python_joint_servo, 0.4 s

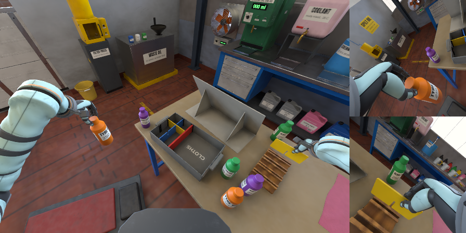R joints -8 77 -10 103 54 -64 101, 388 -545 962, 13 11 -99, 64 -77 0, 0, tips 13 34 104, 18 43 106, 6 44 105. L joints 24 51 -1 129 91 -130 87, 420 309 1132, 0 0 -100, -100 -9 0, 21, tips 13 -23 105, 17 -58 105, 4 -55 105. Torso joints 371. Base. Head 0 45. Camera 85 0 1504, 69 0 -72, 0 -100 0
right.servo_j([-0.136, 1.351, -0.182, 1.803, 0.942, -1.108, 1.755])
right.gripper.move(0.000)
right.move_thumb(0.013, 0.034, 0.104)
right.move_index(0.018, 0.043, 0.106)
right.move_middle(0.006, 0.044, 0.105)
left.servo_j([0.425, 0.893, -0.018, 2.251, 1.589, -2.272, 1.518])
left.gripper.move(0.021)
left.move_thumb(0.013, -0.023, 0.105)
left.move_index(0.017, -0.058, 0.105)
left.move_middle(0.004, -0.055, 0.105)
torso.move(0.371)
base.move(0.000, 0.000, 0.000)
head.move(0.001, 0.785)

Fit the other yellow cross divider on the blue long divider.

right.servo_j([-0.192, 1.474, -0.115, 1.895, 1.041, -1.142, 1.819])
right.move_thumb(0.018, 0.067, 0.083)
right.move_index(0.015, 0.018, 0.091)
right.move_middle(0.004, 0.033, 0.098)
left.servo_j([0.427, 0.897, -0.018, 2.252, 1.595, -2.274, 1.522])
left.gripper.move(0.006)
left.move_thumb(0.015, -0.041, 0.099)
left.move_index(0.017, -0.042, 0.100)
left.move_middle(0.004, -0.051, 0.104)
